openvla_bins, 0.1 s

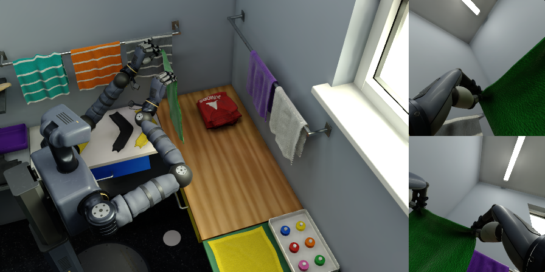R -148 -260 1776, 64 -53 55, -5 -74 -67, 0, tips 15 43 125, 22 52 126, 4 50 125, -12 47 121, -28 49 109. L -213 -399 1909, 83 -39 41, -2 70 71, 0, tips 16 -40 124, 22 -50 126, 5 -47 126, -12 -46 122, -28 -88 110. Base. Camera 2397, -1 -69 -73

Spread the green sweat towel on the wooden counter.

128 128 128 128 128 128 0 128 128 128 128 128 128 128 128 128 128 128 128 128 128 128 128 128 128 128 128 128 0 128 128 128 128 128 128 128 128 128 128 128 128 128 128 128 128 128 128
